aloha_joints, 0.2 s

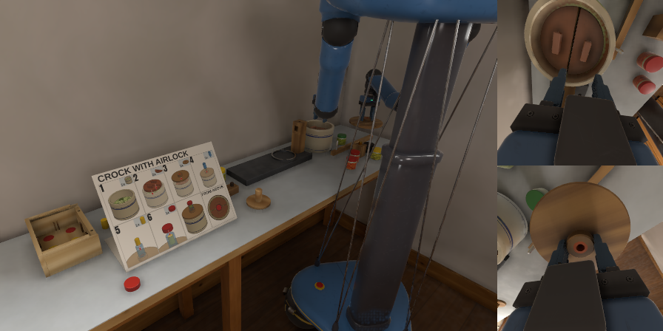R joints 0 23 86 -1 -109 0, 569 -216 957, 0 -1 -100, 0 -100 1, 47. L joints -19 24 85 -1 -105 -35, 564 49 968, 7 -1 -100, -81 -59 -5, 48. Torso joints 770. Base. Camera -969 665 1487, 88 -14 -45, -15 -99 1
[-0.336, 0.427, 1.487, -0.012, -1.841, -0.609, 0.51, -0.004, 0.401, 1.495, -0.009, -1.894, 0.002, 0.50, 0.770, 0.000, 0.000, 0.000]

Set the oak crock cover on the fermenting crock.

[-0.279, 0.300, 1.764, -0.021, -1.893, -0.572, 0.63, -0.097, 0.422, 1.487, -0.006, -1.907, 0.095, 0.39, 0.770, 0.000, 0.000, 0.000]
